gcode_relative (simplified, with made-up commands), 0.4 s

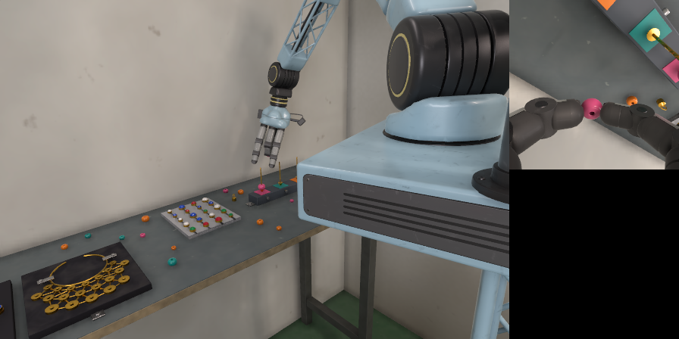R 667 -354 122, 17 14 -98, -43 90 6, 14, tips 0 -22 158, 30 99 175, 0 16 160, -30 99 174. Base. Camera -55 582 457, 62 -72 -31, -77 -63 -7

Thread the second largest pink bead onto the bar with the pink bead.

G91 G1 X-34.3 Y74.6 Z28.6 A0.0 B0.0 C10.8 S0.0
M100 (ring) 0.0 -1.1 0.9
